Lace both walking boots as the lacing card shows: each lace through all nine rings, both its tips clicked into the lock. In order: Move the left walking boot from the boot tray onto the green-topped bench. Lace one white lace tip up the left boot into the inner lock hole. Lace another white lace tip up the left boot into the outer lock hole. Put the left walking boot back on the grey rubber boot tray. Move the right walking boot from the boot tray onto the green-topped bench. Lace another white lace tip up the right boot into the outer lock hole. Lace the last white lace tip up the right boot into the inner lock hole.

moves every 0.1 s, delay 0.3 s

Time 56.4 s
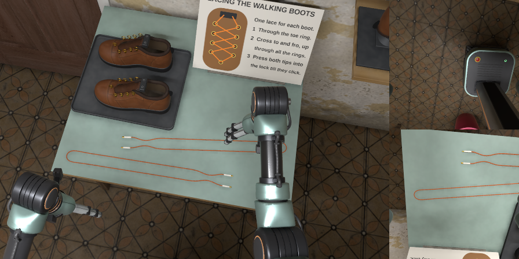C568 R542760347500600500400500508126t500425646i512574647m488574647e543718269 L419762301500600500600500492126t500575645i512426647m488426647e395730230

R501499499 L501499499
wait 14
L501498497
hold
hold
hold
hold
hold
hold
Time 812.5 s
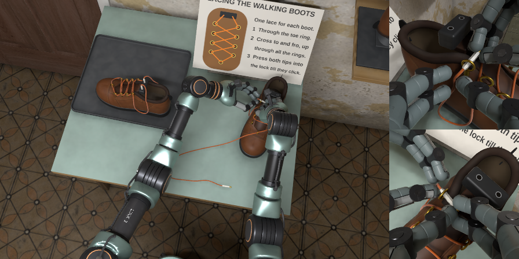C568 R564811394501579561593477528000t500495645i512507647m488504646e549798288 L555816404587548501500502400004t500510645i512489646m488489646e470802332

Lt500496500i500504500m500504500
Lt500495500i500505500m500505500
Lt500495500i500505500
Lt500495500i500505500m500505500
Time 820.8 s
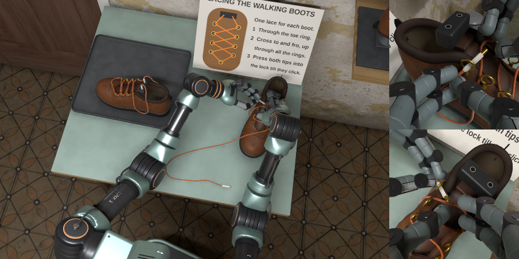C568 R566808391502579561593477528008t500487646i512512647m488512647e541813299 L556817404587550500498503400000t500504646i512495648m488498647e464812340

hold
R499499500
hold
Li500509496
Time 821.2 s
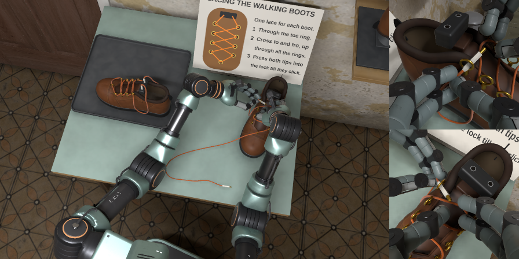C568 R566808391502579561593477528008t500487646i512512647m488512647e541814299 L556817403587550500498503400000t500504646i512495648m488498647e464812340

L499499499
hold
hold
hold
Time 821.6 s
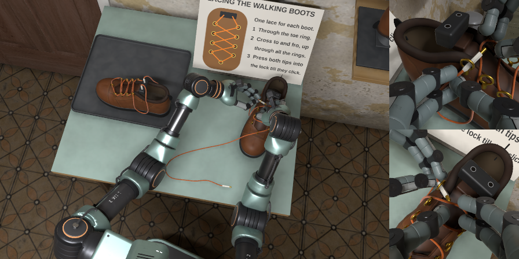C568 R566808391502579561593477528008t500487646i512512647m488512647e541814299 L556817403587550500498503400000t500504646i512495648m488498647e464812340

L499498498497499501500
L499498498493497502500
L499497498491497503500
L499498497491497503500
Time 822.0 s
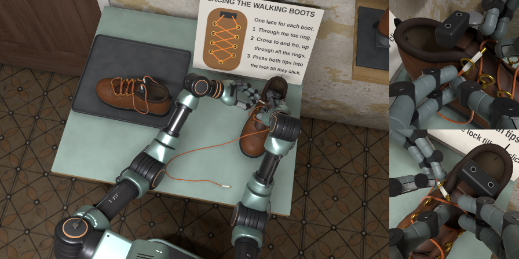C568 R566808391502579561593477528008t500487646i512512647m488512647e541814299 L556817403587550500498503400000t500504646i512495648m488498647e464812340

L499497498491497503500
L500498497491496503500
L500497497492496503500
L500498497492497503500
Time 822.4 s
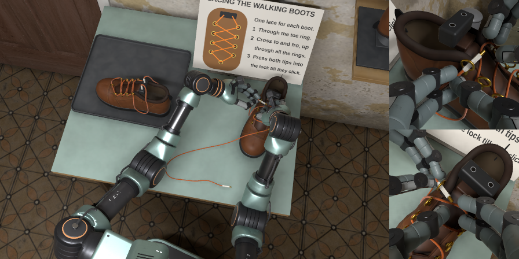C568 R566808391502579561593477528008t500487646i512512647m488512647e541814299 L555817403584554497503489401000t500504646i512495648m488498647e464809341

hold
hold
L499499499500500500500
hold
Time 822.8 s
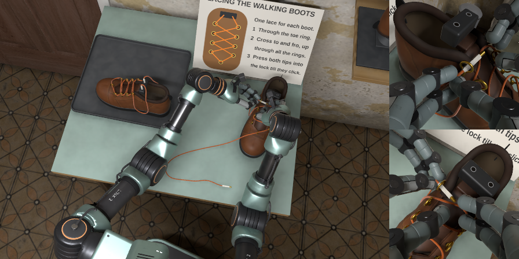C568 R566808391502579561593477528008t500487646i512512647m488512647e541814299 L556816402582557495508479403000t500504646i512495648m488498647e465807342

hold
hold
hold
L500499499
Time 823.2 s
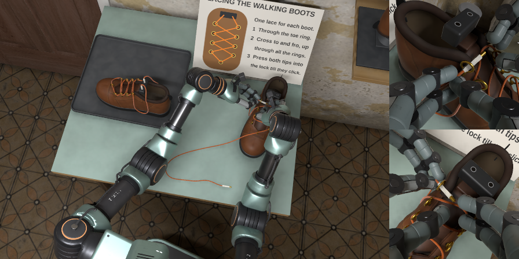C568 R566808391502579561593477528008t500487646i512512647m488512647e541814299 L555816402582557494508479403000t500504646i512495648m488498647e465806342

hold
L500500500
hold
hold
hold
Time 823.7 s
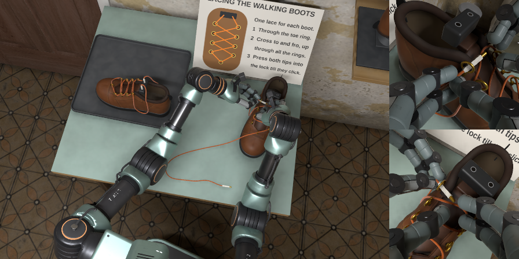C568 R566808391502579561593477528008t500487646i512512647m488512647e541814299 L556816402582557494508479403000t500504646i512495648m488498647e465806342

hold
R498500500498503499500
R496500502496506498500
R493500504495508497500 Li500508497m500505498
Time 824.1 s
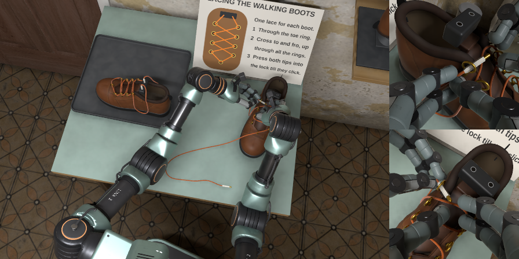C568 R566808391502579561593477528008t500487646i512512647m488512647e541814299 L556817403582557494508479403000t500504646i512495648m488498647e465806343

R493502505495509496500 Lt500494497i500506497m500503498
R495504504496506497500
R498504503498503498500 Lm500504498
R501503501 Li500507497
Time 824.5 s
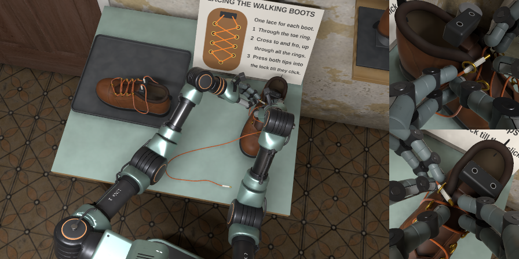C568 R564809393510583555595475520008t500487646i512512647m488512647e536810302 L556817403582557494508479403000t500504646i512495648m488498647e465806343

R500501500
Lt500493497
hold
hold
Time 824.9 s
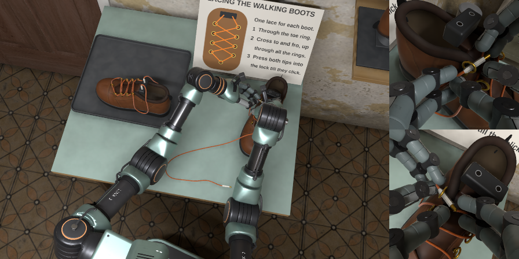C568 R564811394513584553595474518008t500487646i512512647m488512647e535810303 L556817403582557494508479403000t500504646i512495648m488497646e465806343

R500499499 Lm500505498
Rt500505500i500495500m500495500 Li500508497
Ri500494500m500494500
Rt500505500i500494500m500494500 Lt500492497
Rt500501499i500498499m500498499 Lm500505498
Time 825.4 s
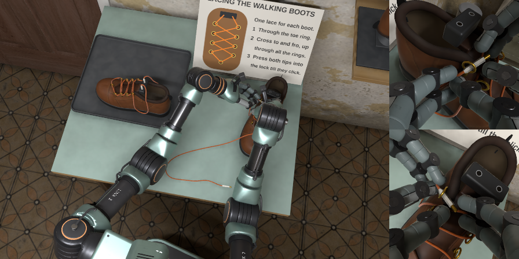C568 R564811394513584553595474518008t500487646i512512647m488512647e535810303 L556817403582557494508479403000t500504646i512495648m488497646e465806343

Rt500504498i500496498m500497498
Rt500507497i500494497m500496498 Lt500492496
Rt500504498i500497498m500498499 Lm500506498
Rt500503499i500496499
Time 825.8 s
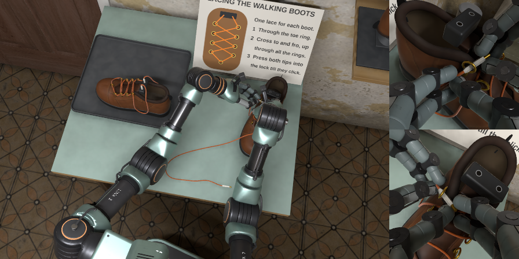C568 R564811394513584553595474518000t500491645i512507647m488506647e535810303 L556817403582557494508479403000t500504646i512495648m488497647e465806343

Li500509496
Lt500491496m500506497
Ri500496498m500499500
Ri500495498
